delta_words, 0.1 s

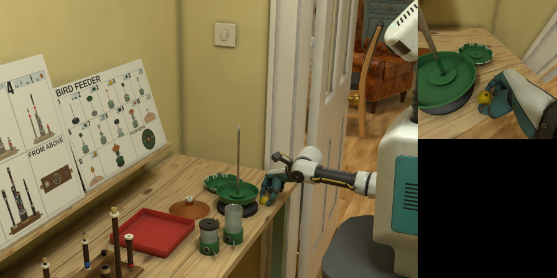R 189 848 1627, -39 91 -13, -32 0 95, 22, tips 16 20 125, 15 71 125, 6 44 74, -10 40 67, -21 39 60. Base. Camera 1623, 0 36 93, 100 0 0

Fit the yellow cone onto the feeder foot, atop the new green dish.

R down 1 tipaway 0 close 15t500506499i501495499m500500498r500500498l500500498 B500500500
